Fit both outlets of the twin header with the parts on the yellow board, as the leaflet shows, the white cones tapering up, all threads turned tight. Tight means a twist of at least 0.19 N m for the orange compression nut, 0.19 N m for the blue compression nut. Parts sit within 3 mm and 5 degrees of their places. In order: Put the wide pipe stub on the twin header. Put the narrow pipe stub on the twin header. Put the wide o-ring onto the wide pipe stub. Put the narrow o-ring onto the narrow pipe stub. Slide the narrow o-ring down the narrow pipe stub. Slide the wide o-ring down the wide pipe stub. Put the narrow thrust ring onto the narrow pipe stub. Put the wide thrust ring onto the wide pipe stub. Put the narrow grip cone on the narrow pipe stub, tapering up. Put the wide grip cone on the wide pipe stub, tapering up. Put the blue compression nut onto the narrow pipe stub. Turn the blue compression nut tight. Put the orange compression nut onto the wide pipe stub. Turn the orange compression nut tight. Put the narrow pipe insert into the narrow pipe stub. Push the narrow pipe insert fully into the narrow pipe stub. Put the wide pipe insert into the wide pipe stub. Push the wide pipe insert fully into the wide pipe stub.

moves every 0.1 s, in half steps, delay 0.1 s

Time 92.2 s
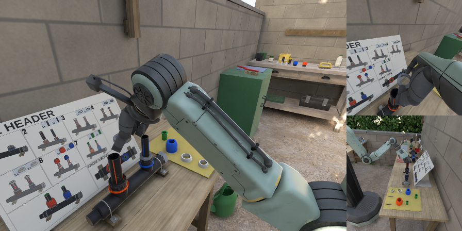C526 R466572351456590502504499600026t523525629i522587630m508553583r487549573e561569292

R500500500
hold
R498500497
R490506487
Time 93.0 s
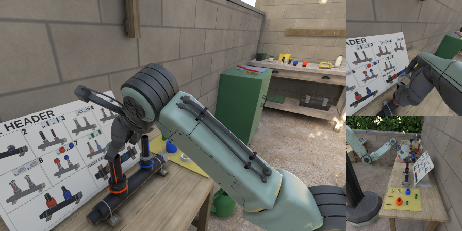C526 R462576345456590502504500600026t523525629i522587630m508553583r487549573e561569290

R495528494
R500526500
R501526502
R500536500
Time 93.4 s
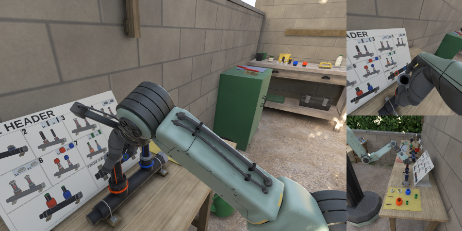C526 R461582344456590502504500600026t523525629i522587630m508553583r487549573e563570289

R502548499
R502552499
R500550500
R500542500500500500500
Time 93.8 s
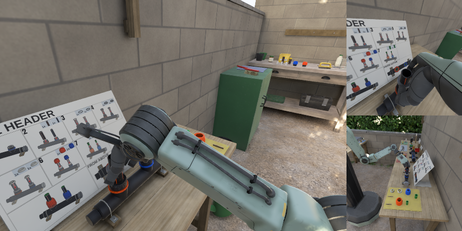C526 R461592344456590502504500600026t523525629i522587630m508553583r487549573e566571287

R500534500
R500524500
R500514500
hold
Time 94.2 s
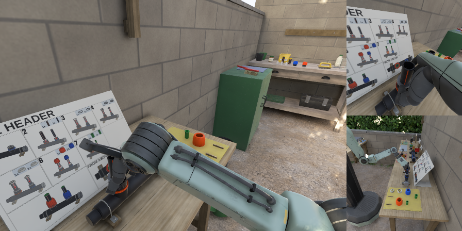C526 R461599344456590502504500600026t523525629i522587630m508553583r487549573e568572287

R500502500
hold
hold
R503498500i500498500
Rt500501500i500499500
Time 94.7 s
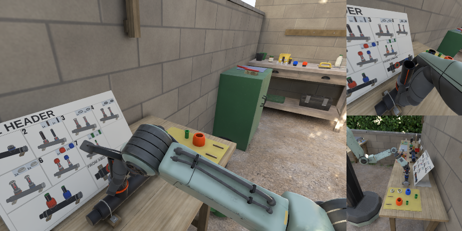C526 R461600344456590502504500600026t523525629i522587630m508553583r487549573e569572287

R506498501t500499500i500501500
R510496500
R514494499t500498500i500501500
R522490499t500498500i500502500m500500501r500500501
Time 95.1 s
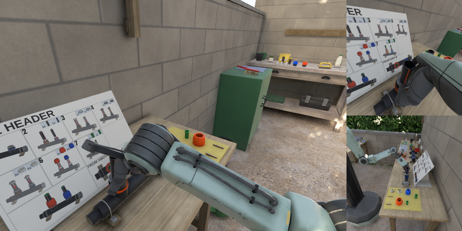C526 R463599344456590502504500600027t523524629i522588630m508553583r487549573e570572287

R534486499499504498500t499497502i499503502m500500504r500499503
R548480501499506498500m500500505r500499505
R569476506502510499500m500500505
R588474512502514499500r500500503
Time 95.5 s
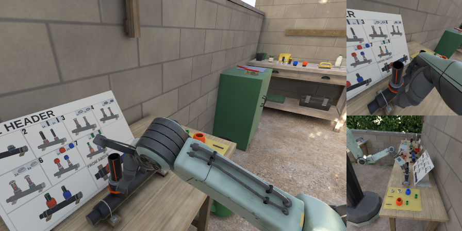C526 R470596344456590502506500600031t522522630i521591632m508552586r487548576e574574285

R598480522499516498500
R603488531498518497500m500500501r500500501
R601496539499522496500
R596506546499524496500
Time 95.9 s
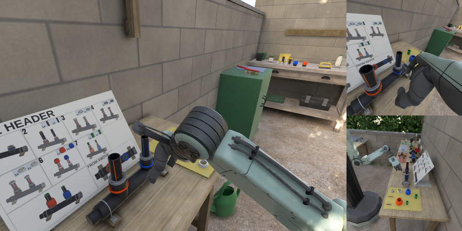C526 R491591348458590507518500598032t522521631i521591632m508552589r487548579e586576283

R592516554499524496500
R588522559499524496500
R584530563500524497500
R579538566500524497500
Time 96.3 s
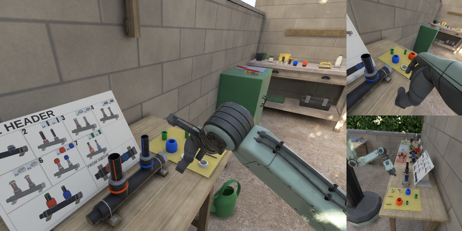C526 R511594360462591513534501594032t522521631i521591632m508552589r487548579e594577280

R573546568499522496500
R566552568500520497500
R556556563500518497500
R546560555500514497500
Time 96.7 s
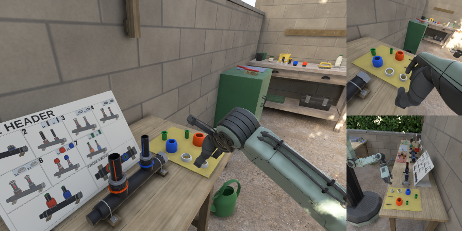C526 R528604375465592518549501587032t522521631i521591632m508552589r487548579e597577280

R530552540502510499500
R517540523502506499500
R506522508502504499500
R500508503
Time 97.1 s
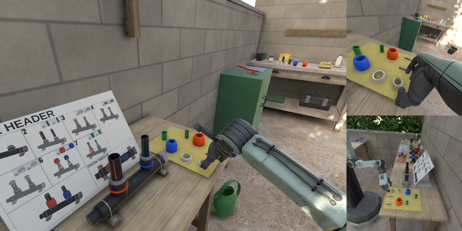C526 R535615384468592521555501583032t522521631i521591632m508552589r487548579e596577281

hold
hold
R492512506t500502498i500498498
R486524511t500502500i500498500
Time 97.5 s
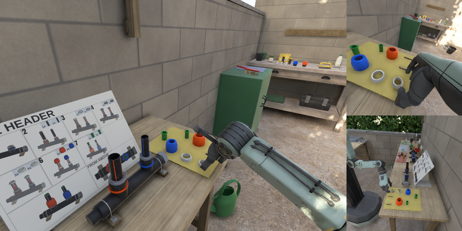C526 R535616384468592521556500583032t522521631i521591632m508552589r487548579e596577281

R483528510t500507499i501494499m500500498r500500498
R484528509t500502499i500498499m499500500r500500501
R490522507t500504499i501496498m500500499r500500499
R495514504t500498499i500502499m500500501r500500501
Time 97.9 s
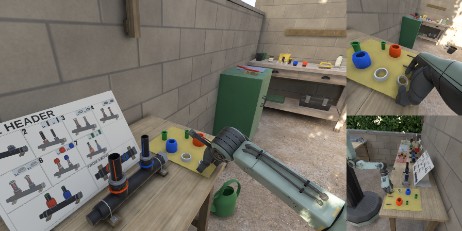C526 R532621386468592521556500583025t522526630i522587631m508552588r487548578e594577283

R498508501
Rr500500501
hold
Rt500499500
Rt500501500i500499500
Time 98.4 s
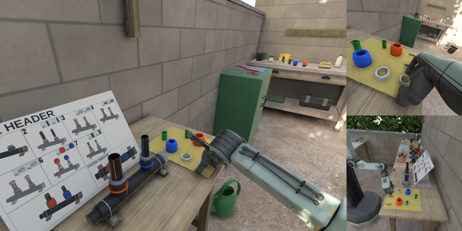C526 R531623387468592521556500583026t522525628i522588630m508552589r487548580e594577284

Rt500504500i500496500
hold
Rt500504500i500496500
Rt500503501i500496501
Ri501496501
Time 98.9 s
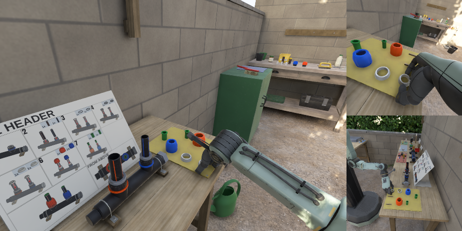C526 R531623387468592521556500583021t522528628i523584630m508552589r487548580e594577284

Rt500498500i500500501
Rt500501499i500499499m500500499r500500499
R498502501i500499499m500500496r500500496
R500496500t500504499i500497499
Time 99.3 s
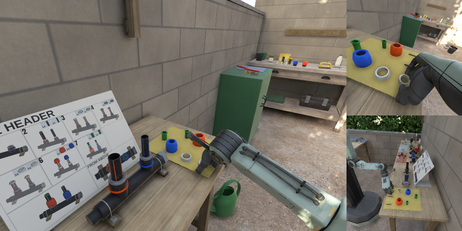C526 R531623387468592521556500583021t522528628i523582630m508553589r487548579e594577284

R500488500m500500496r500500496
R497476500500498500500t500502500m500500496r500500497
R492468499i500497499r500501497
R482456496500496500500
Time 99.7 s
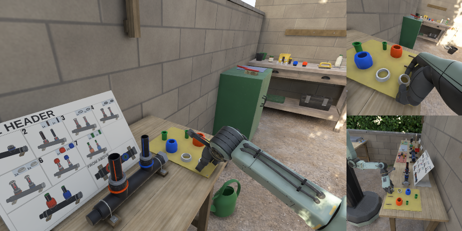C526 R531620387468592521556500583020t522529629i523582630m508553583r487548574e593577284

R471444491500492500500t500502499
R456432488500488500500
R444424484499486498500
R437422482499484498500
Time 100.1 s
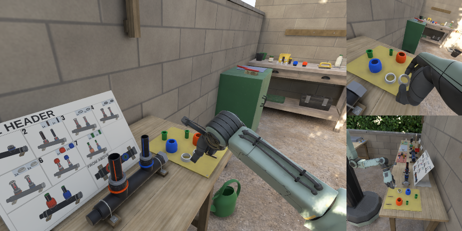C526 R523606384467592519550500587020t522529629i523582630m508553582r487549573e591577286

R433426480500480500500
R430428480500480500500
R430428480500482500500
R430430480498482501500
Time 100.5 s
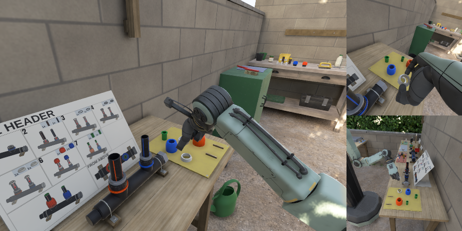C526 R508590380465593515538499593020t522529629i523582630m508553582r487549573e583575291

R427434479498482501500
R427440479500484500500
R433450480500488500500
R447466482498492501500
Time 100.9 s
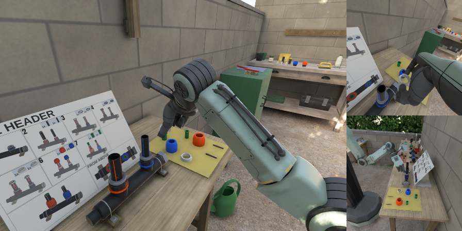C526 R493576375464593510526499597020t522529629i523582630m508553582r487549573e571571297

R462482489498494501500
R481492494
hold
hold
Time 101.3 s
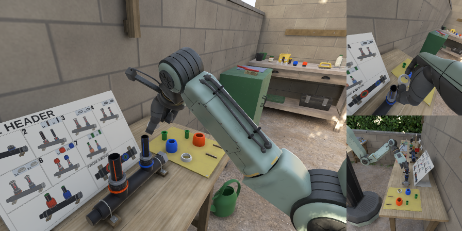C526 R486573372464593509523500597020t522529629i523582630m508553582r487549573e564569299

hold
R485506494
R472514486
R469524481
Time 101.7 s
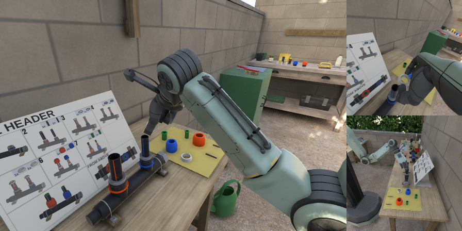C526 R484574371463593508523500597020t522529629i523582630m508553582r487549573e564568299

R473532483
R483532490
R496526498501500502500
R500530500
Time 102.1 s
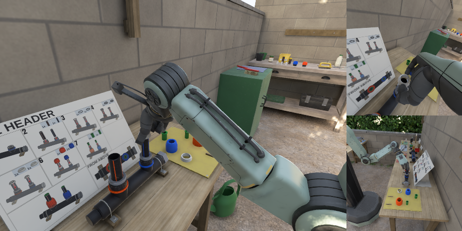C526 R479580369463593509523500597020t522529629i523582630m508553582r487549573e563569297

R502538499501500504500
R502548499502500506500
R501554502503500508500
R501550502
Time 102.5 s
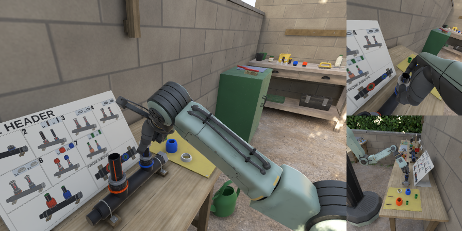C526 R479589369460591510523500597020t522529629i523582630m508553582r487549573e568571294

R500540500500500503500
R500530500
R500520500
R502510499
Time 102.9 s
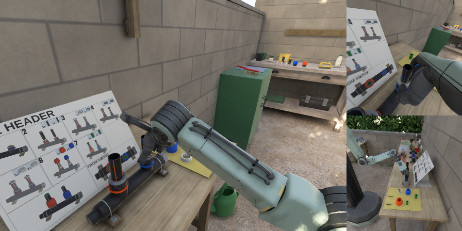C526 R479597369459591510523500597020t522529629i523582630m508553582r487549573e571572293

hold
hold
hold
R500512500t500504498i501495499
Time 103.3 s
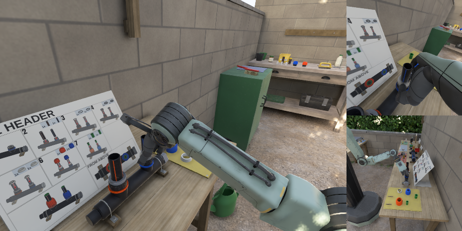C526 R479598369458590510523500597019t523529629i523582630m508553582r487549573e572572292

R500522500t500508497i501492497m500500499r500501499
R500530500t500512496i502488496m500501497r500501498
R501536502t499511497m500500496r500501497
R501536502t499511498r500501497
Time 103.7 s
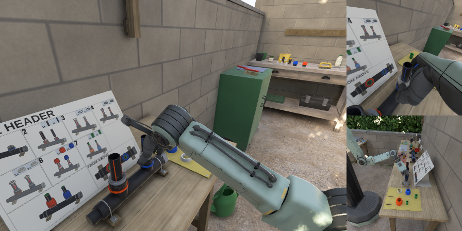C526 R479599369457590510523499597020t524530627i523583630m508553580r487550571e572572292

Rm500501497r500501497
R500534500
R500532500
R500516500
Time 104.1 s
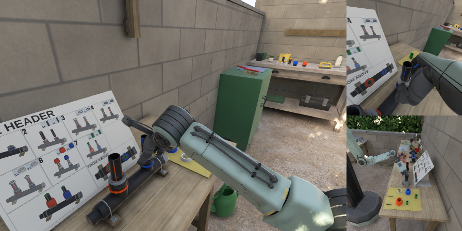C526 R479599369457590510523500597020t525530627i523583629m508554577r487551568e572572292

R500502500
R498500501
hold
R502502499
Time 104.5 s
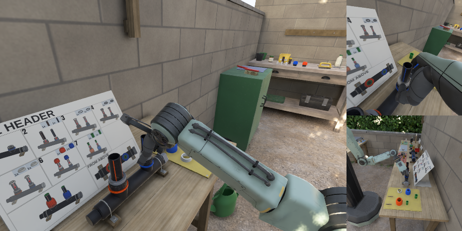C526 R479598369458590510523500597020t523530629i523582630m508554577r487551568e572572292

hold
R500504500
hold
Rt501509497i502490497m500500499r500500499
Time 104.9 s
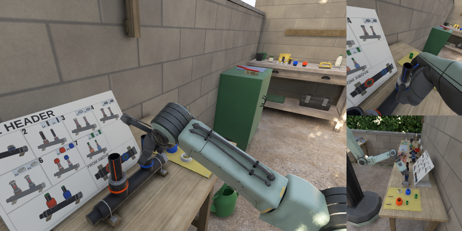C526 R479598369458590510523500597020t523529629i523582630m508554577r487551568e572572292

Rt500504499i500496499r500500499
R503502500t500499500i499500500m500500501r500500501
R504500499i500501500m500500501r500500501
R508500497t500499500
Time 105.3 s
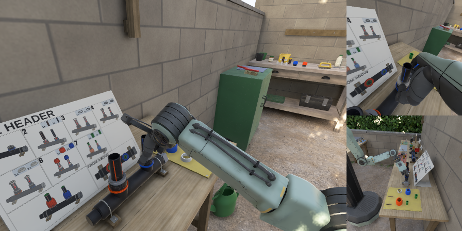C526 R479598369458590510523500597021t523529629i523583631m508554577r487551568e572572292

R512496496t500498500i500502500
R516494498t500497500i500503500
R525494504500502500500t499494501i499507500m500499503r500499503
R536498508500504500500t499494502i499506502m500498508r500499506
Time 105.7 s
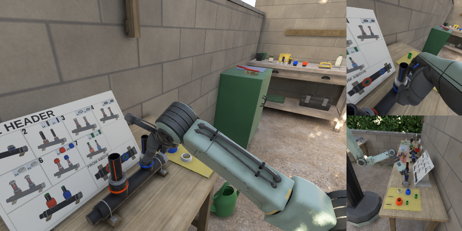C526 R482597368459591510523500597024t523526629i523585631m508554577r487551568e574573292

R551506522500508500500t499496502m500498509r500499506
R566516536499514498500t499498501m500500507r500499506
R575522547500518497500t499500500m500500505r500498505
R576530553500520497500r500498504
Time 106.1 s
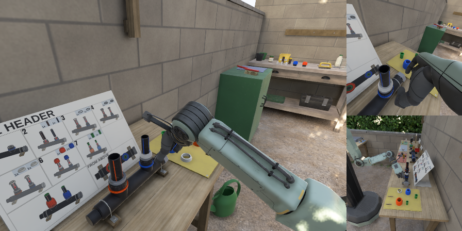C526 R495599374460591513531500595031t522521631i522591633m508552586r487550576e579574290

R576536556500520500500m500500502r500499503
R574540557500522500500
R569540553500520497500m500500501
R560540548500516497500
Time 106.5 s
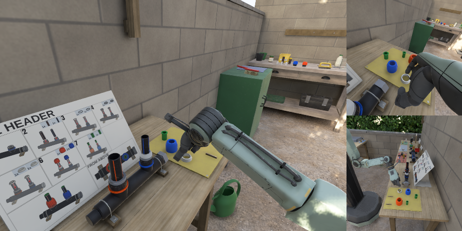C526 R511607387463591518545501589031t522522631i522591633m508552589r487548579e584575290

R541538535502510499500
R523530521502506499500
R512518509
hold
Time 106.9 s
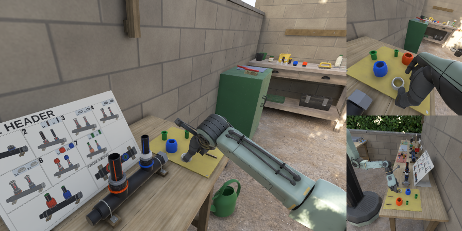C526 R519615394465591521551500586031t522522631i522591633m508552590r487548580e586575291

hold
hold
R491512504
R482524509
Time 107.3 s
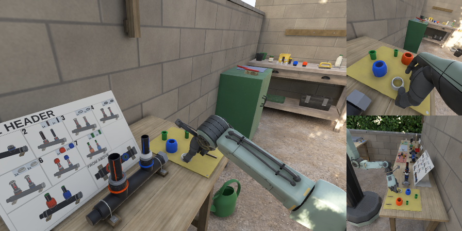C526 R519615394465591521551500586031t522522631i522591633m508552590r487548580e586575291

R480530510
R482530509
R489524506
R497516502
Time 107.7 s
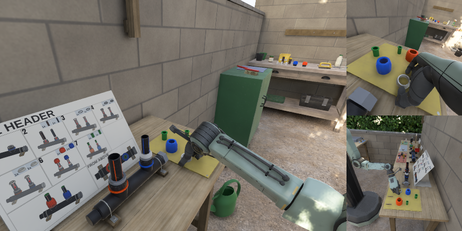C526 R515622396465591521551500586031t522522631i522591633m508552590r487548580e583575294

R500508500
R500506500
Ri499501500
hold
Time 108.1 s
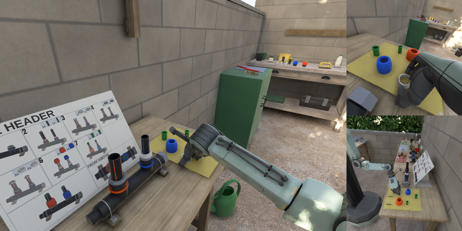C526 R515623396465591521551499586031t522522630i522590632m508552590r487548580e583574294

Rt500502498i500499498
Rt501505499i501496499
Ri501495499
hold
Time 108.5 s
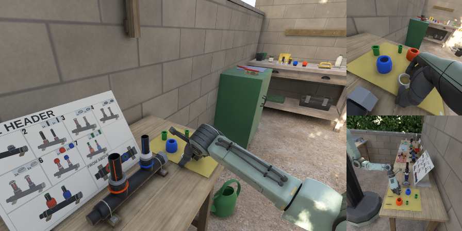C526 R515623396465591521551500586027t522524629i522588631m508552590r487548580e583574294

Ri501495500
Rt499499500i500498499m500500499r500500499
Rt499500500i500498499m500500496r500500497
R500496500r500500496
R500488500t500503499i501496499m500500496
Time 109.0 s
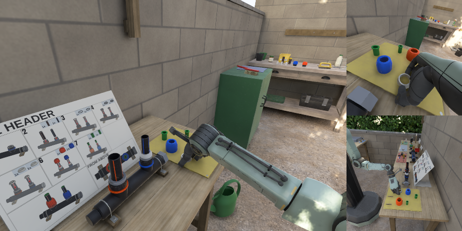C526 R515623396465591521551500586025t522525629i522586630m508552587r487548578e583574294

R499476498m500500496r500500496
R496466498500498500500m500500496
R494452495500496500500m500500496r500501497
R488438491500494500500m500501497r500501498
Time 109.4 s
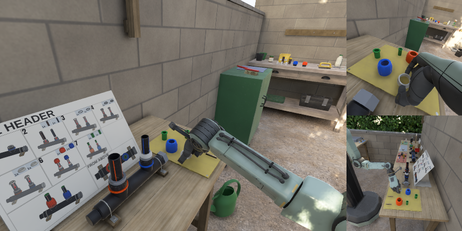C526 R515617396465591520550500587025t523525629i523586630m508552582r487548573e583574294

R479424481500490500500
R470414473500486500500
R461414464500484500500
R455418459500482500500
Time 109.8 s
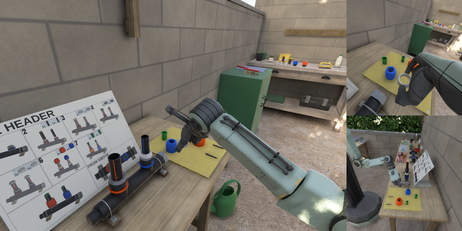C526 R509600391463591518543499590025t523526629i523586630m508553580r487549572e581574294

R448424454498480501500
R444430452498480501500
R441434447500480500500
R438440444499478498500
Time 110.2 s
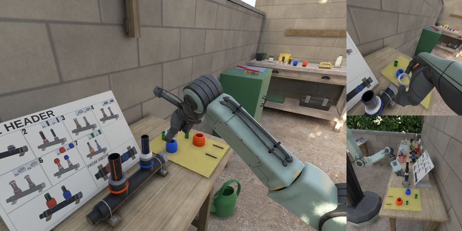C526 R498584380461591513529499596025t523526629i523586630m508553580r487549572e577573295

R434446442497478500500
R430454440498480501500
R428464436500482500500
R428474434500484500500i500496500r500501500
